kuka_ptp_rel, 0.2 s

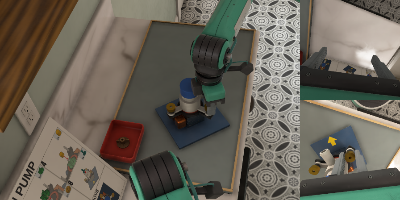R joints 90 48 -90 119 -90 90 -127, 496 -190 113, -1 0 -100, -30 95 0, 25. L joints 92 41 -77 103 -86 103 -117, 573 184 210, 0 0 -100, 0 100 0, 110. Torso joints 685. Base. Camera 495 464 980, 15 -60 -78, -99 -11 -10

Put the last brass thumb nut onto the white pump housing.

R: PTP_REL {A1 0.16, A2 0.25, A3 -0.33, A4 0.14, A5 0.06, A6 -0.71, A7 24.53}
R: GRIP(0.0)
L: PTP_REL {A1 -0.05, A2 0.00, A3 -0.03, A4 0.03, A5 -0.05, A6 -0.05, A7 0.01}
